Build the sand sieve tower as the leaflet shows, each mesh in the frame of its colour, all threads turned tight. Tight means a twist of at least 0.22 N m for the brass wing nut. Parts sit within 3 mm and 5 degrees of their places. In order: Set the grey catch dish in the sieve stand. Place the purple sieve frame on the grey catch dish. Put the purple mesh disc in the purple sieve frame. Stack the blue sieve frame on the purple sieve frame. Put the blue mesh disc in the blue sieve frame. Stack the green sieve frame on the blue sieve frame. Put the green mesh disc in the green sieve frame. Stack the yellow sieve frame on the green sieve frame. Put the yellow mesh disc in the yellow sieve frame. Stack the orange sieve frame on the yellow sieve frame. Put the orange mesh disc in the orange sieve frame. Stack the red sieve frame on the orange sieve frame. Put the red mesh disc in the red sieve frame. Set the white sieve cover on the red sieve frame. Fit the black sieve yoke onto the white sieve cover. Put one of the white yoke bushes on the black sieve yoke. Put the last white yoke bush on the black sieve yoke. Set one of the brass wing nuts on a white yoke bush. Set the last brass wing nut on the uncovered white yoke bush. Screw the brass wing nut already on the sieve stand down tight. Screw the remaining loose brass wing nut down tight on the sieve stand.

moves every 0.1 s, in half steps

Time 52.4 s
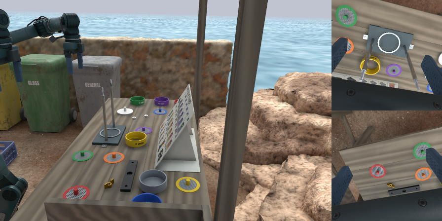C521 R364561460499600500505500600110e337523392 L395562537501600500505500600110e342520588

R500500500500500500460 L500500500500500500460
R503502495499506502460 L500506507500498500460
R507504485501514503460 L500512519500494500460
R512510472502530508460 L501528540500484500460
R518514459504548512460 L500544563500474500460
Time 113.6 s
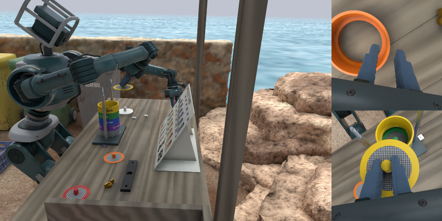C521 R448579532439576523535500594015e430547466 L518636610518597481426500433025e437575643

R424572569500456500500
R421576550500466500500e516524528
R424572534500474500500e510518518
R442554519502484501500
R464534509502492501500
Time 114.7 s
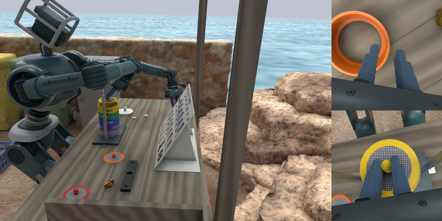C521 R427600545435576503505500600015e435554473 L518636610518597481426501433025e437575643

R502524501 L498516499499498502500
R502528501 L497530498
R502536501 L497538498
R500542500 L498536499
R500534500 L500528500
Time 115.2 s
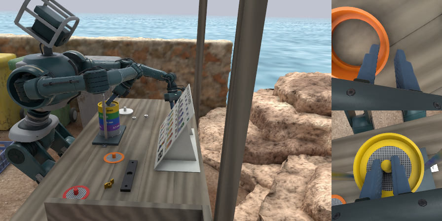C521 R427608545434575503505500600015e436559474 L517643610517597481426500432025e437579642

R500520500 L502518501
hold
hold
L500500500
R500500500500500500514 L500500500500500500475
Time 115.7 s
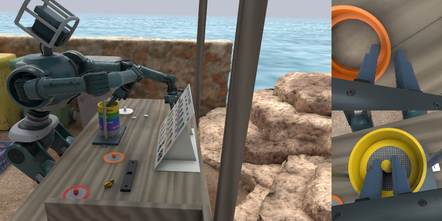C521 R427611545435576503505500600015e436561474 L518646610517597481426500432025e437580641

hold
hold
hold
hold
hold
hold
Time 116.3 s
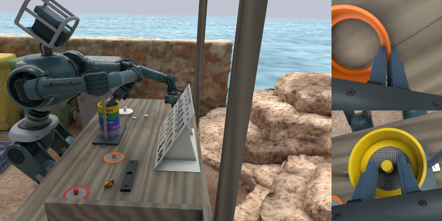C521 R427611545435576503505500600029e436561474 L518646610517597481426500432005e437580641

hold
R500484500 L500486500
R502464497e496476500 L498466499
R514436488500500496500e489458491 L491434495500504500500
R529422471500502493500 L479410485500508500500
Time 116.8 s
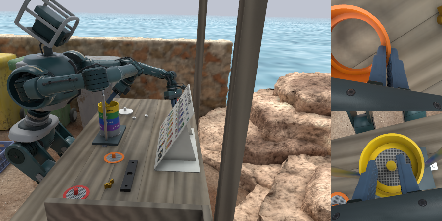C521 R429601544436577504505500600029e435556473 L516636609517597480425500434005e437577643

R554436441500504488500 L452402467500510500500
R571468409498506487507 L429408451500512500500e472446544
R568508391498504487500 L413416439500512500500
R552542386499500490500e472516430 L407424433499512502500
R532574389499498490500e471526429 L404430431499514502500
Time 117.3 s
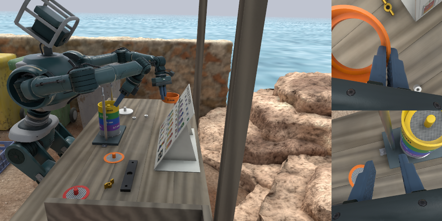C521 R444601519444583505508499600036e429554459 L496614595515596479419500442005e430564653

R516590395498498492500 L403434428499514502500
R502602403498496492500 L401438424499512502500
R495608411500496493500 L399444423499512502500
R492604423499496495500 L399450420499514502500
R490596438499496495500e474534466 L398454418499516502500e506464478
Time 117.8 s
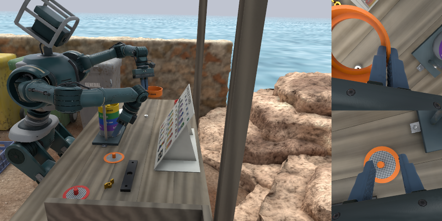C521 R444627495449586503505500600036e421565442 L470599575513597477412500452005e428556654

R492570458 L399460416500516500500
R495546474 L396468412500516500500
R500520488 L396476412499518502500
L395486414499518502500
L390494420499518502500e521466438
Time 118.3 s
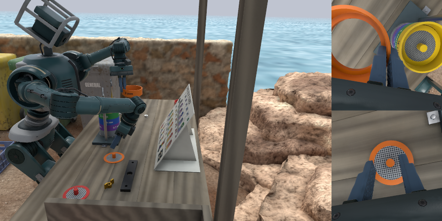C521 R443636491450587502504500600036e418569439 L443593553509597476406500466005e432547643

R499500502 L385502427500518500500e518466436
L389508445500518500500e513472443
L396514463499516502500e510482452
L422510481499512502500e504486470
L451508492
